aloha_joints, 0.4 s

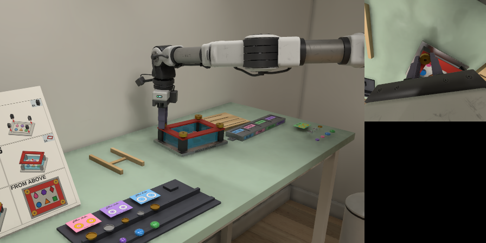R joints -49 88 100 58 87 80 139, 860 231 71, 1 0 -100, 53 -85 0, 25. Torso joints 687. Base. Camera -21 1127 499, 63 -71 -32, -74 -67 3
[-0.856, 1.538, 1.741, 1.008, 1.510, 1.405, 2.428, 0.23, 0.687, 0.000, 0.000, 0.000]

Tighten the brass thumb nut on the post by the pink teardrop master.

[-0.855, 1.540, 1.749, 1.007, 1.506, 1.398, 1.460, 0.36, 0.688, 0.000, 0.000, 0.000]
